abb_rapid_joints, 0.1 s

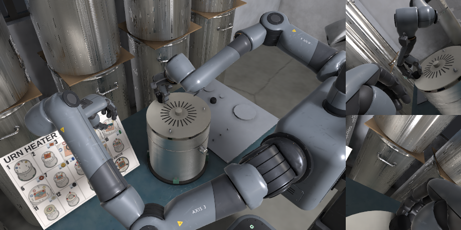R joints 101 26 -88 96 66 -86 109, 572 111 284, -1 0 -100, 96 -27 -1, 23, tips 15 27 123, 25 67 124, 6 66 123, -14 43 57. L joints 25 62 17 92 115 -99 -48, 523 366 373, 10 -33 -94, -26 90 -34, 20, tips 17 -29 123, 25 -65 125, 6 -65 124, -14 -66 121. Torso joints 632. Base. Camera -51 625 991, 52 -48 -70, -67 -74 0
T_ROB_R: MoveAbsJ [100.6,25.8,-88.0,95.9,66.3,-86.1,109.4], vmax, fine, tool0;
T_ROB_R: g_MoveTo 23.1;
T_ROB_R: Set_thumb [15.0,26.8,122.9];
T_ROB_R: Set_index [25.4,67.4,124.1];
T_ROB_R: Set_middle [5.6,65.6,123.2];
T_ROB_R: Set_ring [-13.6,43.1,56.6];
T_ROB_L: MoveAbsJ [24.8,62.4,16.7,92.4,114.9,-98.6,-48.1], vmax, fine, tool0;
T_ROB_L: g_MoveTo 19.7;
T_ROB_L: Set_thumb [16.8,-28.5,123.3];
T_ROB_L: Set_index [25.1,-64.9,124.9];
T_ROB_L: Set_middle [5.6,-64.5,124.4];
T_ROB_L: Set_ring [-14.2,-65.5,121.1];
Set_torso [632.1];
Set_base [0.0,0.0,0.0];

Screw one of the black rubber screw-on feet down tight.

T_ROB_R: MoveAbsJ [101.5,25.0,-88.6,95.3,67.0,-87.3,111.6], vmax, fine, tool0;
T_ROB_R: g_MoveTo 21.0;
T_ROB_R: Set_thumb [15.5,26.7,122.9];
T_ROB_R: Set_ring [-13.5,43.2,56.6];
T_ROB_L: MoveAbsJ [24.9,62.4,16.7,92.6,114.9,-98.5,-47.9], vmax, fine, tool0;
T_ROB_L: g_MoveTo 20.1;
T_ROB_L: Set_thumb [16.6,-27.7,123.8];
T_ROB_L: Set_index [24.7,-64.8,125.1];
T_ROB_L: Set_middle [5.6,-64.7,124.5];
T_ROB_L: Set_ring [-14.6,-65.4,121.2];
Set_base [0.1,0.0,0.0];
